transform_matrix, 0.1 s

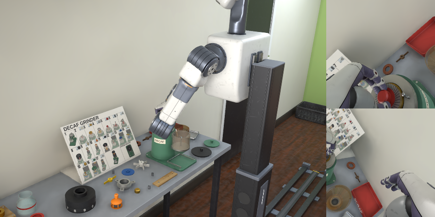R 449 -300 396, 0 0 -100, 87 50 0, 96, tips 15 -12 123, 21 106 124, 4 106 125, -13 107 122, -28 104 102. L 450 -26 219, -1 1 -100, -100 9 1, 19, tips 15 -29 125, 23 -64 125, 6 -64 125, -10 -40 60, -21 -40 55. Base. Camera -642 1353 961, 58 -73 -36, -77 -63 3
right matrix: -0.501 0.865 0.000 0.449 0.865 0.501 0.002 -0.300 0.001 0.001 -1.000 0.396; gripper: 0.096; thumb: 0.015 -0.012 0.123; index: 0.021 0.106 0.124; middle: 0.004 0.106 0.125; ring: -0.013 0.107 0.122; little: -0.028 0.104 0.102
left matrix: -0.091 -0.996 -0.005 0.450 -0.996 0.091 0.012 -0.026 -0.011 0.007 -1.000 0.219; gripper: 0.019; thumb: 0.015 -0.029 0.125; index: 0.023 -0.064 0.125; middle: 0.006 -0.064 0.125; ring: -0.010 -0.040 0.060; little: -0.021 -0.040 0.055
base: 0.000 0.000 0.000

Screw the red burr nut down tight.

right matrix: -0.501 0.865 -0.001 0.450 0.865 0.501 0.001 -0.300 0.001 0.000 -1.000 0.396
left matrix: -0.620 -0.785 -0.001 0.450 -0.785 0.620 0.005 -0.027 -0.003 0.004 -1.000 0.219; gripper: 0.004; thumb: 0.017 -0.047 0.119; index: 0.022 -0.057 0.123; middle: 0.005 -0.057 0.123; ring: -0.010 -0.041 0.058; little: -0.021 -0.041 0.053
